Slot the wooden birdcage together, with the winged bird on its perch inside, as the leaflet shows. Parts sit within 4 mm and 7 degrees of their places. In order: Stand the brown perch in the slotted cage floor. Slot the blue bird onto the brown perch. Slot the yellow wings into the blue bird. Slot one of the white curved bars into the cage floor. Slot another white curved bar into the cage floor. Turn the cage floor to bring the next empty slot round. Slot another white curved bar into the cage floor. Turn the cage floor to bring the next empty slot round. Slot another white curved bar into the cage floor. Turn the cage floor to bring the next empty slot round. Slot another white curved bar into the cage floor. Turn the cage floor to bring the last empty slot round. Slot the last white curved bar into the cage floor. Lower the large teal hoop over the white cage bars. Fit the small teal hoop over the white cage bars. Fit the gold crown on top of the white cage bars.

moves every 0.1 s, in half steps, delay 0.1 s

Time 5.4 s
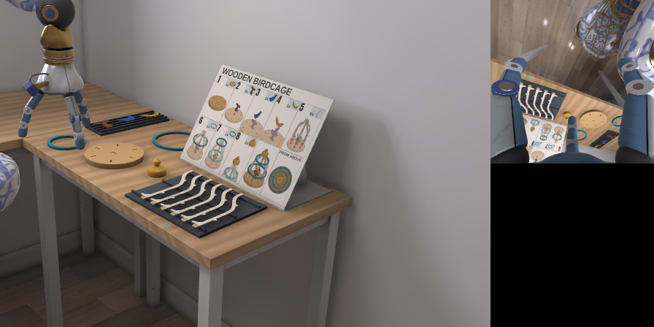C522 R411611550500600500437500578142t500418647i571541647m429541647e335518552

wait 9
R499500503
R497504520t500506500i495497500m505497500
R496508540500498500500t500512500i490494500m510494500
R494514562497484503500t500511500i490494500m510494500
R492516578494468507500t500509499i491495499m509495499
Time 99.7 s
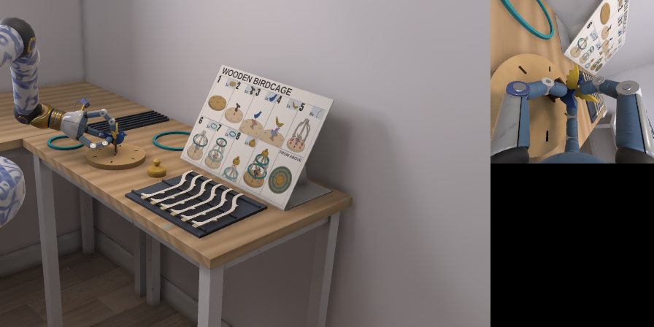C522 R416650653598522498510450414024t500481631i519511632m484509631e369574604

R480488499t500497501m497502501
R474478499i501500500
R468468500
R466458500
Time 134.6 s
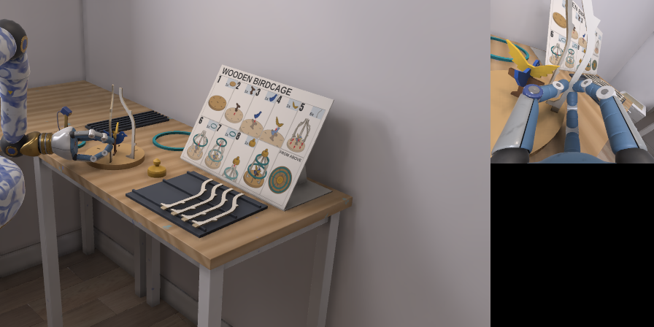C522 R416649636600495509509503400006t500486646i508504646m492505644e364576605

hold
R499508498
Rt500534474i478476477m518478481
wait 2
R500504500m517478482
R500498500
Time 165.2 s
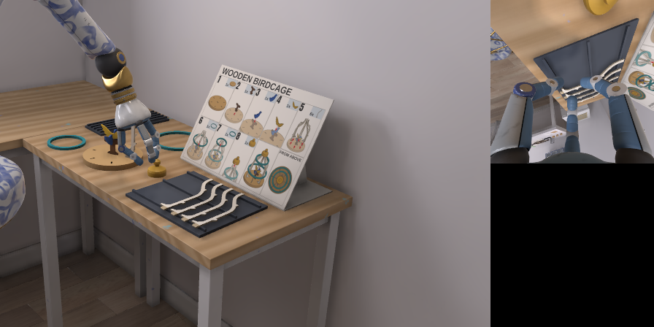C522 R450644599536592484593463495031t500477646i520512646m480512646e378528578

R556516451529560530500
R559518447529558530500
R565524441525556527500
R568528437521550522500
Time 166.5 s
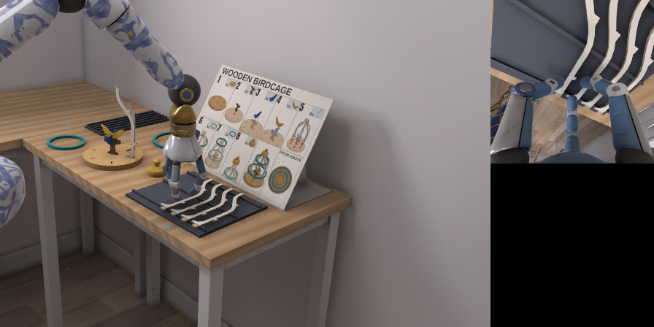C522 R472655578500600500572500431031t500477646i520512646m480512646e415538560

R501510504
R504522505
R505530507
R502530506
R501524502
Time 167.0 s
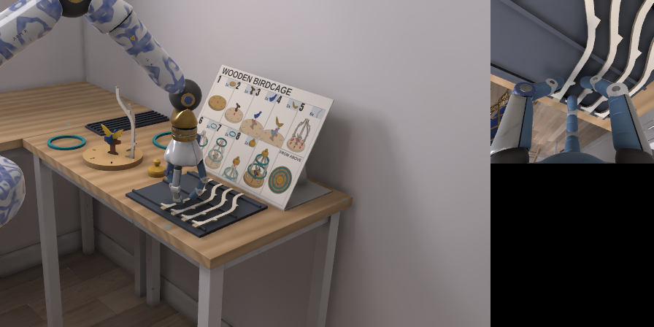C522 R473659579500600500572500431031t500477646i520512646m480512646e416541561

R500516500
hold
R500502500
hold
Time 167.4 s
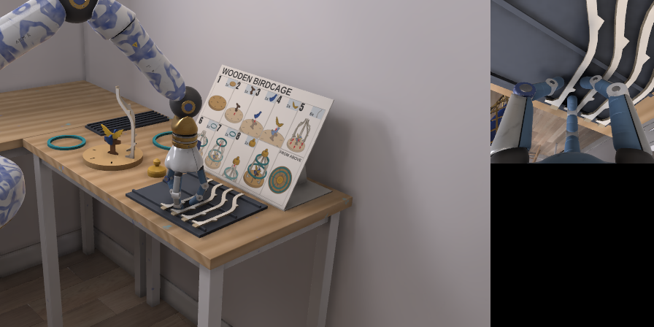C522 R473663579500600500572500431030t500477646i520511646m480512646e417543561

Rm501499501
Rt500502501i499499501
Rt500504500i497498500m504498500
Rt500505500i496498500m504498500
Rt500505500i495497500m505497500
Rt500505500i496498500
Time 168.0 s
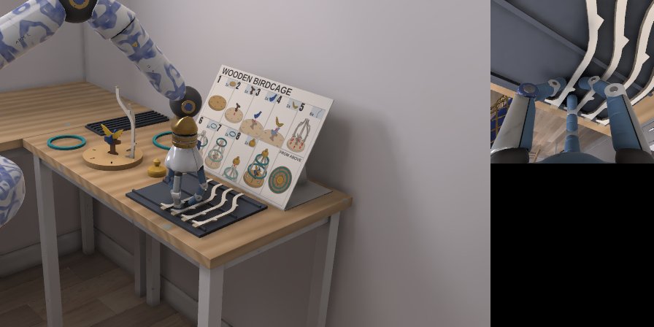C522 R473663579500600500572500431025t500481647i517510646m481511647e417543561

Rt500505500i496498500m505497500
Rt500505500i496497500m506497499
Rt500505500i496497500m507496499
Rt500500499i500499500
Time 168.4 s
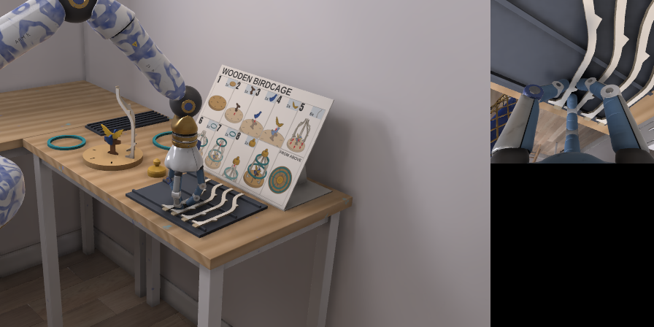C522 R473662579500600499572500431018t500486647i513508647m482510648e417543561

Rt500499499
Ri501500499m508496498
hold
Rm508496499
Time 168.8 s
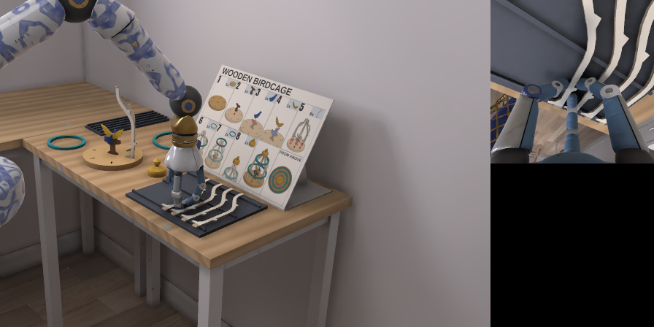C522 R473662579500600499572499431017t500485647i513508647m484509648e417543561

Rm507496499
Rm506496499
Rm507495499
Rm508495498
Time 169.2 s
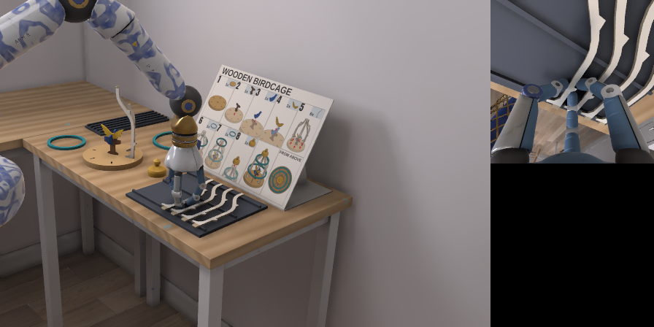C522 R473662579500600499572499431015t500485647i514508647m487508648e417543561

Ri499499499m505497497
Rt500507497i491495496m512493493
Rt500514493i484491491m517490489
Rt500517491i482489489m518488488
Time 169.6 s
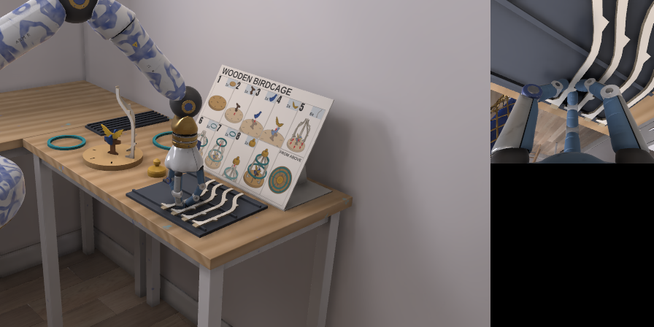C522 R473663579500600499572500431011t500485647i512507646m491506647e417543561

Ri485489489
Ri486489490
hold
Rm515488489
R500500500
R500494500
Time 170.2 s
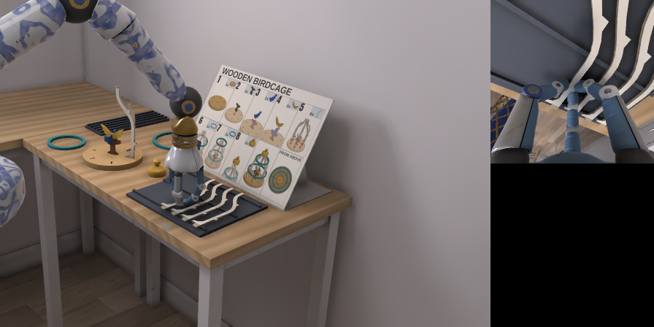C522 R473663579500600500572500431007t500486646i509506645m492506646e417543561

R500486500
R500478500
R500474500t500517491i487488490m514487489
R500470500
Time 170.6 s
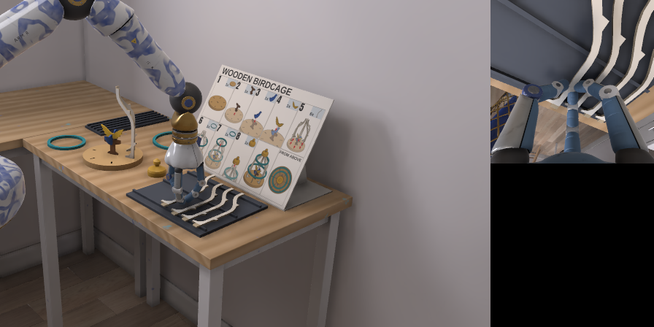C522 R473660579500600500572500431007t500486646i509506645m492506646e416542561

R500472500
R500482500
hold
Rt500516491m513486490
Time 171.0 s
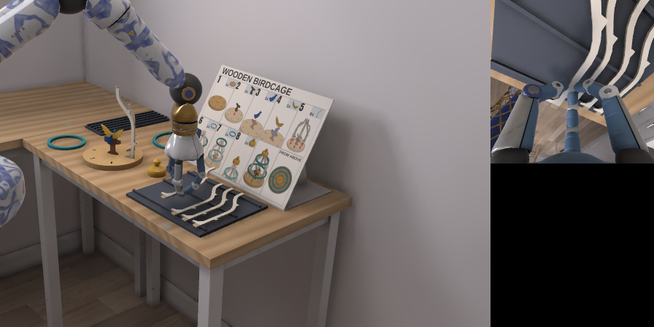C522 R473655579500600500572500431007t500486646i509506645m492505646e415539560

hold
R498498501t500521488i484486487m517484486
R495492504t500529480i474481476m528479474
R487482509t500531478i473480475m529478472
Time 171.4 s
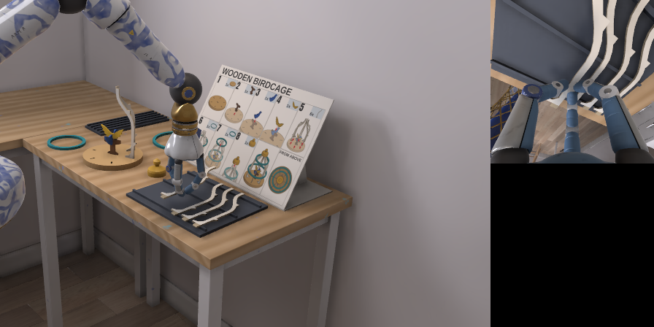C522 R473655579500600500572500431007t500486646i509505644m492505646e415538560

R464472529506496500500
R440464549514494497500
R425466561524506484500
R419472563533522474500
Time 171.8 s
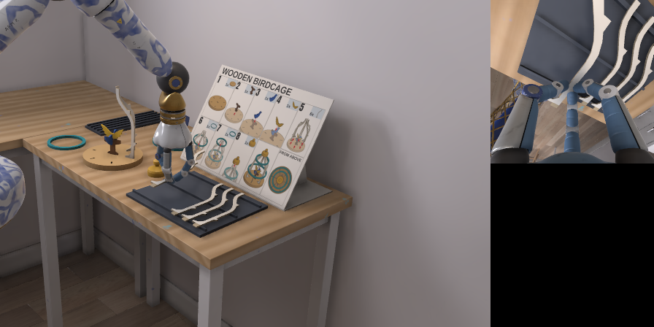C522 R464649587503600507574503433006t500486646i508505644m492505646e409532560

R424478557538534466500
R431482550539540461500
R436486544533538464500
R439488543526532462500i475480477m528478473
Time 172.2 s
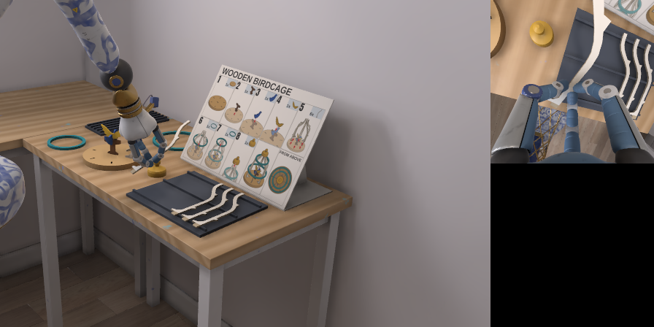C522 R449644600532590528556506417006t500486646i508505644m492505646e396520554

R435488549520524452500
R428488553513520439500e441524591
R425488555509518434500
R428492558510518432500
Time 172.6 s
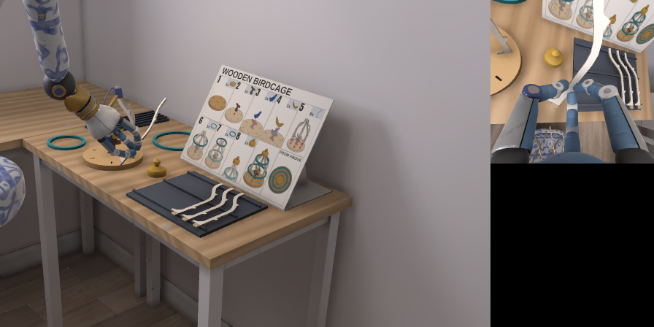C522 R436641610567568530542499409006t500486646i508505644m492505646e388520563

R438500560512520431500m527477473
R447508568514520430500
R449516573519520437500
R452524574523518448500
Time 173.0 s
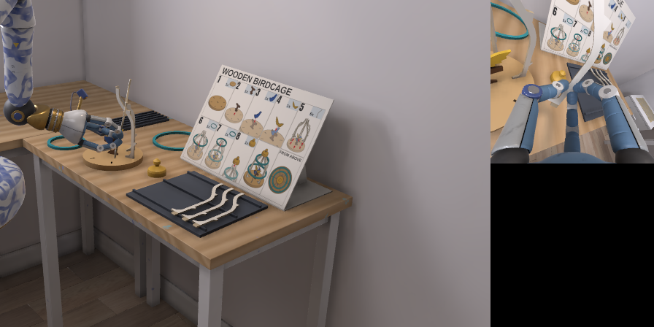C522 R424640623594526523526491404006t500486646i508505644m492504646e374540590

R462530557520510469500
R475534540511504485500t500531477i476480478m526477474
R489526521505500496500
R495516510
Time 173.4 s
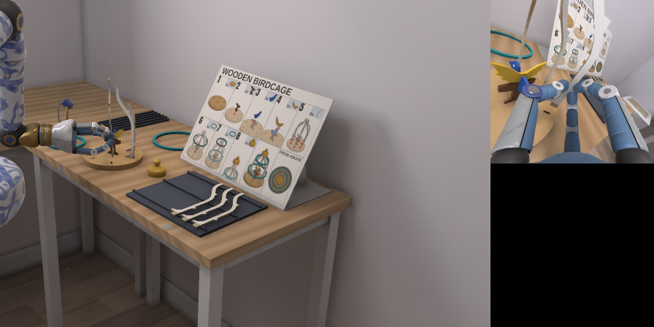C522 R417645634598504518518497402006t500486646i508505644m492504646e363562602

R500508504
hold
hold
Ri477479479m525477475
hold
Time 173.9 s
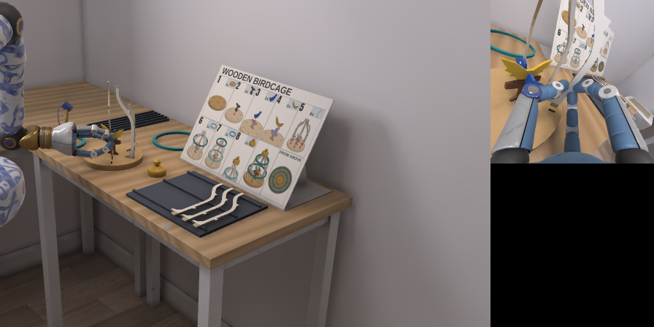C522 R417647635598504518519498402006t500486645i508505644m492504646e363565603

hold
R502504499500500504500
R501508497497502508500
R499508498494502507500
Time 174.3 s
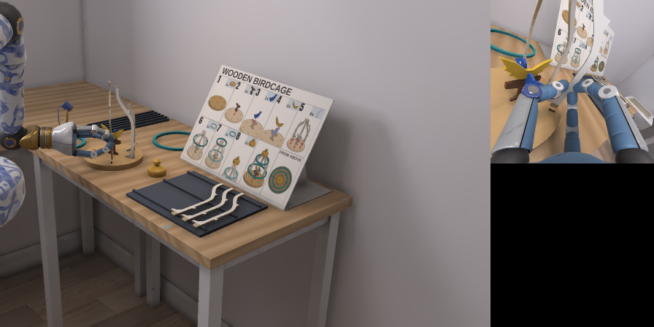C522 R417647635598506518519498402006t500486645i508505644m492504646e363565603

R500508500
R500508500499500503500
R500508500
R500506500t500532477i478479479m524477476
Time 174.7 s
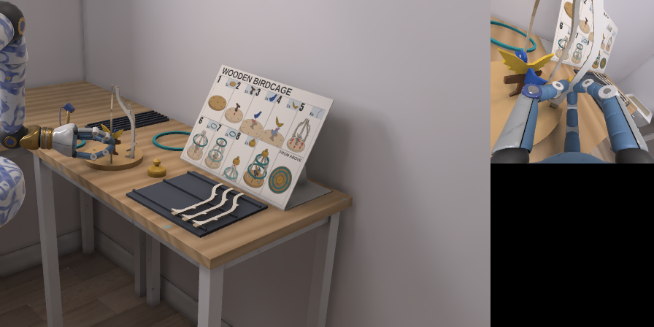C522 R417649634598509517518496402006t500486645i508505644m492504646e364565603

R500506500
R500506500
R500508500
hold
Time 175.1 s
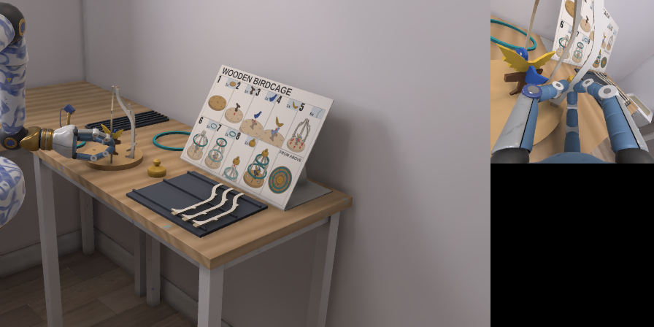C522 R417650635598509517518496402006t500486645i509505644m492504646e364566603

Rm523476477
hold
hold
R499508498502500499500
R499514498501502497500
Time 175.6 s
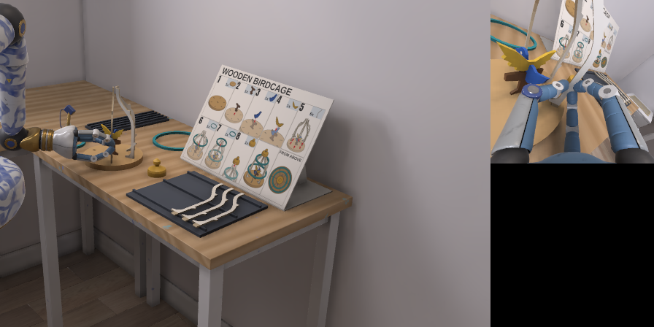C522 R417650635598509517518496402006t500486646i509505644m493504646e364566603

R500514500t501532476i478479480m522476478
R500514500500500500500
R500516500
R498516501t501532476i477478478m520476479
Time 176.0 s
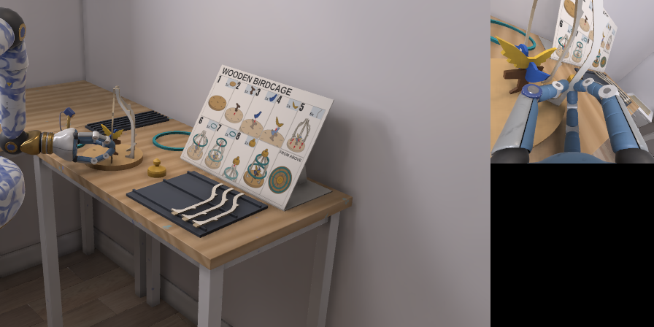C522 R417652634598507517517497401006t500486645i510504645m493504645e364569604

hold
R500510500
R500510500
hold
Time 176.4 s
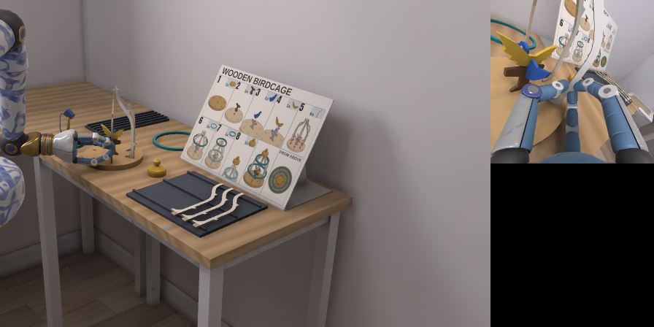C522 R417653634598507517517497401006t500486645i510504645m493504645e363570604

Rt501533475m519476480
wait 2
R500500500
R500492500t501533475m518476480
R500488500498492501500
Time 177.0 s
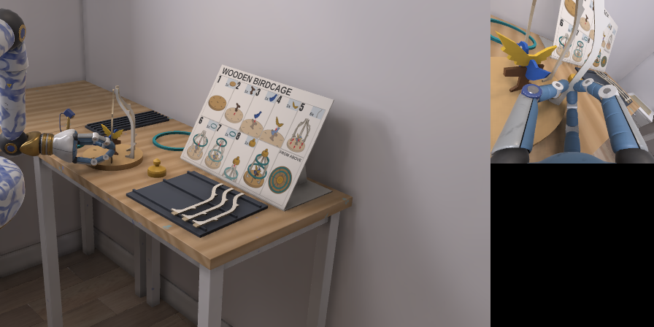C522 R417652634598508517517497402006t500486645i509504644m492504646e363569604

R501488497500484500500
R503492497500480500500t501533475i479478480
R507496497500480500500
R510500498500476500500
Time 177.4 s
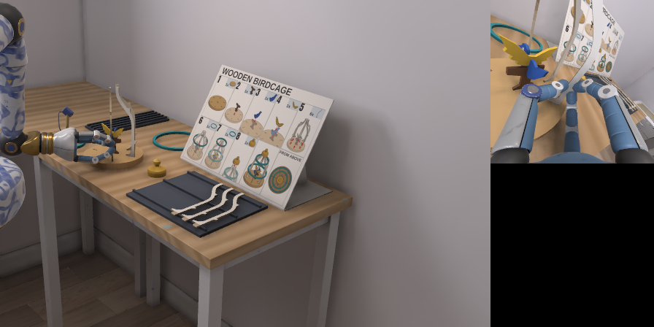C522 R417651634596508528528497404006t500485646i508504644m492503646e363566603

R515500501500474500500
R520498503500468500500t501534475i481479481m519476480
R525498503500464500500
R525498503502460499500
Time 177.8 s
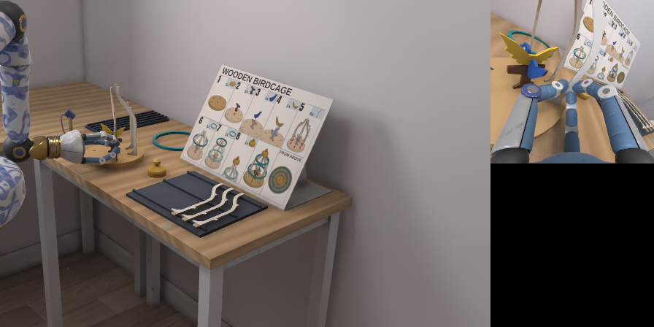C522 R421651636588508547547496412006t500485646i508504644m491503646e365564602

R524498506502460499500
R525498510500460500500
R526500511500460500500
R524500512500460500500
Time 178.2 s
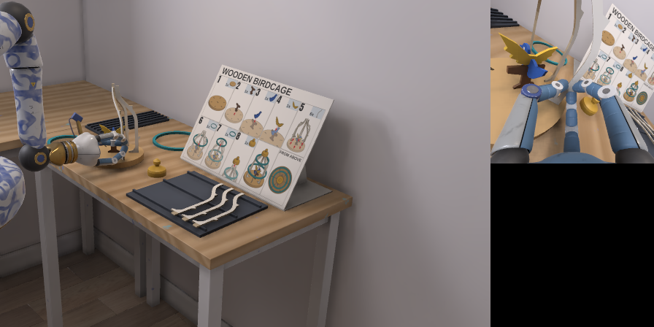C522 R425650638571508570571496429006t500485646i508504644m491503646e370565602

R522498513502460499500t501534474i482478482
R521498515502460499500
R521498515500460500500e527524498
R517498515500464500500
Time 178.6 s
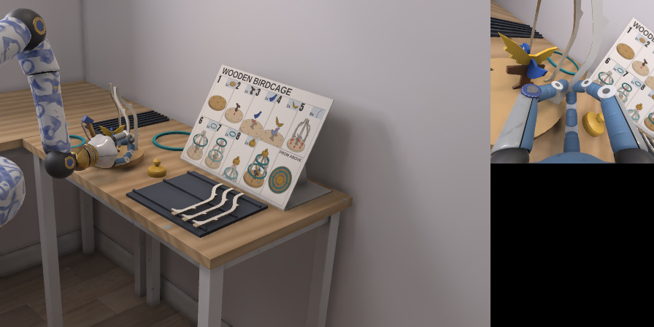C522 R429651642548508587588496452006t500485646i508503644m492503646e376568601

R514498514500472500500
R510498509502480499500t501534474i483478482m518477481
R504500505502488499500
R503504501500494500500
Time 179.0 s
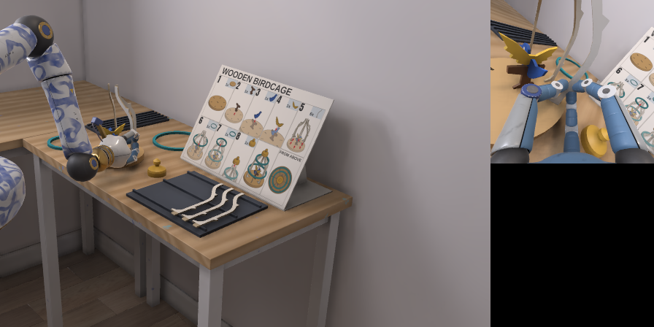C522 R431651644531508595595496469006t500485646i508503644m492503646e380571601

R501508502
R500506500
hold
hold
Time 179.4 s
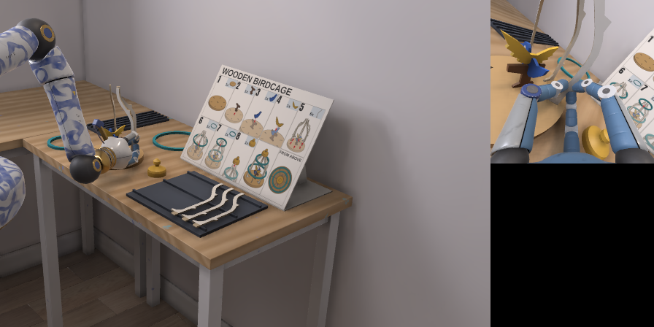C522 R431652645530508595595496471006t500485646i508503644m491503646e382573601

R500506500498500501500
R501510502496500500500
R501514502t501535473
R500518500
R500520500
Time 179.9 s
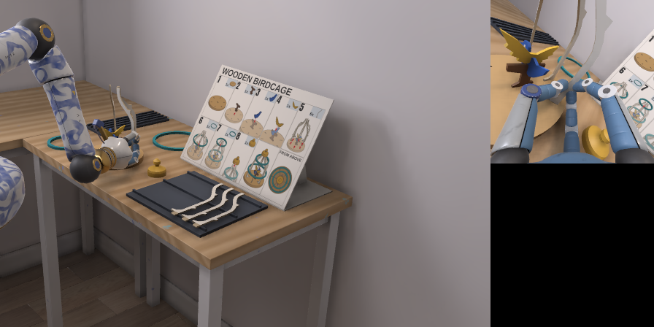C522 R432652645530509595595496470006t500485646i509504644m492503646e382573601

R500518500t500530480i469484472m532483468
R500512500
R500506500
R500500500
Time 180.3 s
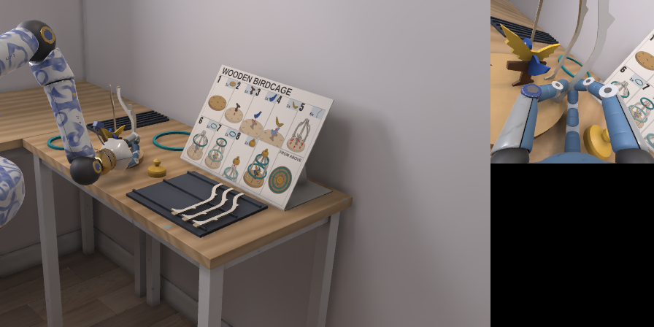C522 R431653645530509595595496470006t500485646i511505644m496504644e382574601

R500498500
Re491500504
hold
Ri469483474
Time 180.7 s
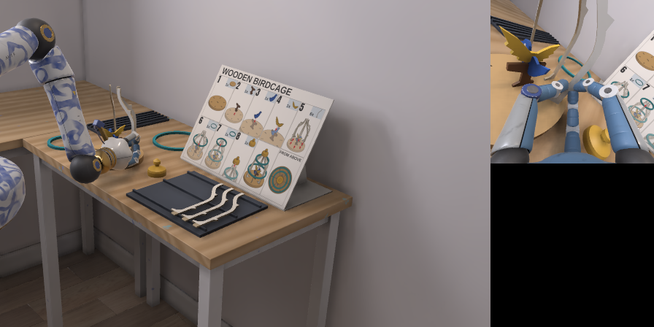C522 R431653645530510595595496471006t500485646i510505644m495504644e381573601

hold
Rt500523487i476486482m524484479
Rt500508496i491495495m509494494
Rt500499500i500500501m500501500
Rt500499500i501500500m499501500
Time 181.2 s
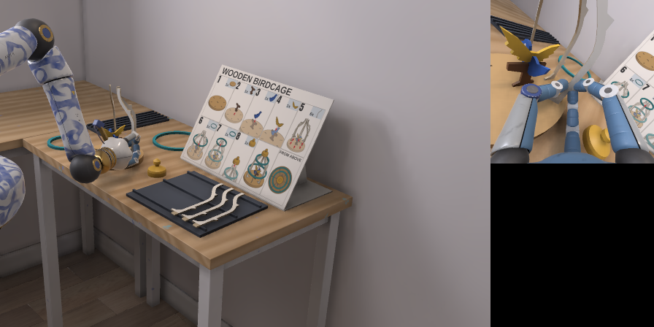C522 R431653645530510595595496471007t500484646i511505644m494505645e381573601

Rt500499499i501500499
Rt500499499i501501499m499501499
Rt500495500i504503500m493503500
Rt500493500i507505501m489506501
Rt500495501i508505502m489505502
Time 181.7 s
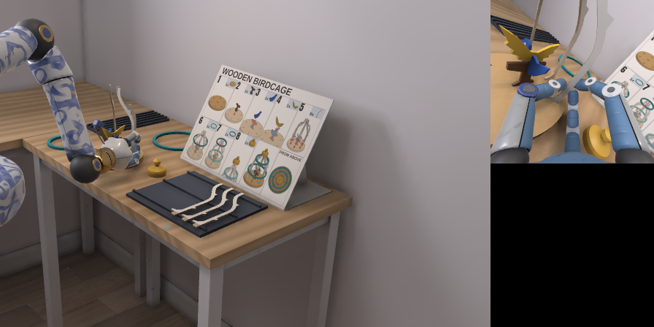C522 R431653645530510595595496471014t500481646i513507644m492506645e381573601

Rt500499500i504503501
R499500498i501501501
R497498493t500501500
R497496486
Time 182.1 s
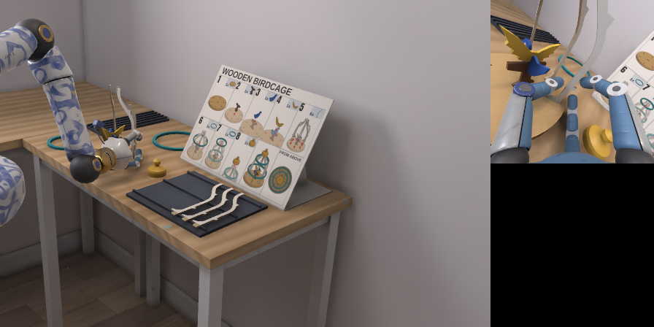C522 R431653645530510595595496471029t500476646i520511646m481511646e381573601

R492490473m499500500
R491484465
R496486463
R507490463497502499500
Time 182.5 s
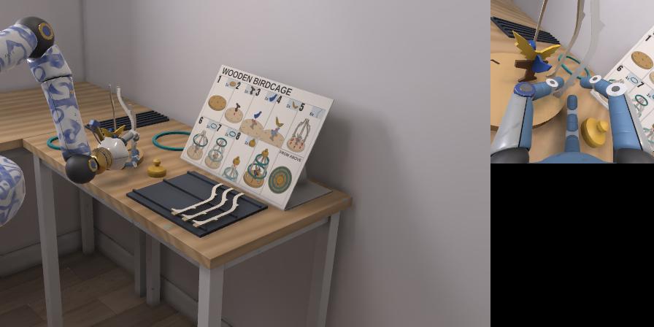C522 R430651640530510595595496470030t500477646i520511646m480511647e381572601

R523492448483514500500e494472496
R536490437467524502500e479440491
R540492437451528506500e463408482
R539494446439530509500e446388471
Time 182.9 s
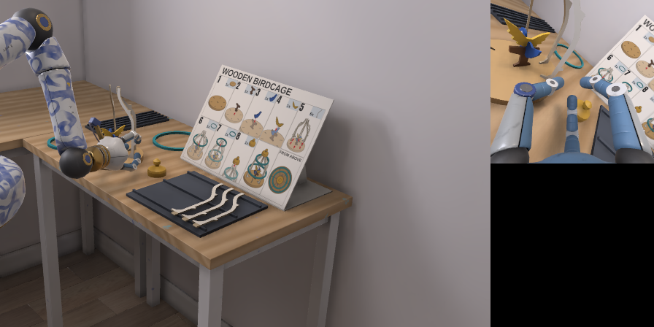C522 R434649629538522590592492463030t500477646i519511646m480511647e380565600

R533494453431530510500e434382461
R529494459430528508500e432396458
R529494463429526504500i501500500e436422462
R528494468425522499500e444448472
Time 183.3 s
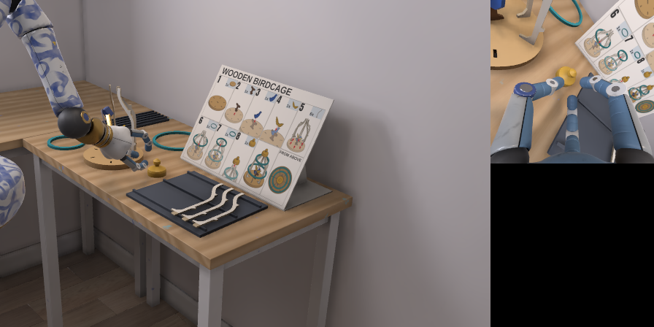C522 R442649618552559562584477451030t500477646i519511646m480511647e369544593

R527494470424518493500
R527496470426516486500
R524498474427510479500
R521500477430506475500
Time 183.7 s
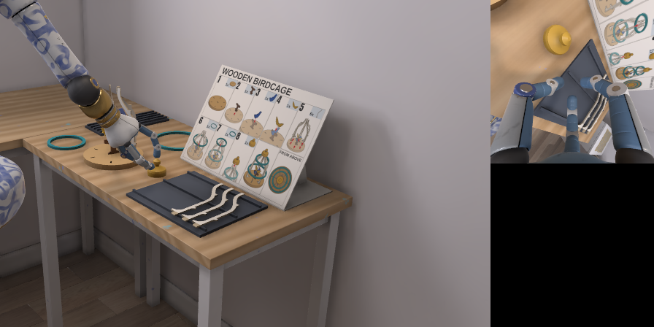C522 R449649610560578517576450459030t500477646i520511646m480511647e359538591

R530500471433516487500
R541500461441532503500
R551500448460542524500
R552498446484544541500
